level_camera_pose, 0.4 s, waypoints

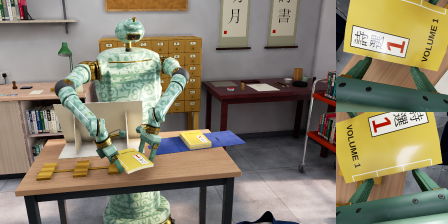R -239 610 1145, 30 94 19, 54 0 -84, 91. L -116 609 1223, -28 94 -17, -55 -1 84, 91. Base. Camera 672, 0 30 95, 100 1 0
R440652536530594519554500416091 L471652556472594483445499584091 B500500500

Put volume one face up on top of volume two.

R441652537530593520554500416091 L471652555472594482445500584091 B502511519
